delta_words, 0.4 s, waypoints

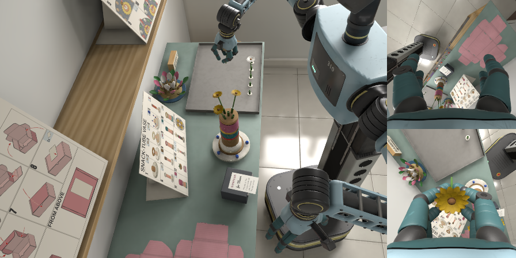R -5 973 1036, -12 98 12, 79 17 -59, 2, tips 19 -9 131, 19 10 131, -19 9 130, -19 -14 130. L 137 817 256, 0 100 0, -89 0 -46, 112, tips 19 66 131, 19 -66 131, -19 -66 131, -19 66 131. Base. Camera 1362, -11 81 57, 99 14 0

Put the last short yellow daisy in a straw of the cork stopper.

R right 13 up 43 near 113 tipaway 7 ccw 36 tipright 3 close 2t500501500i500497499m500501500r500500500 L right 0 tipaway 0 B500500500
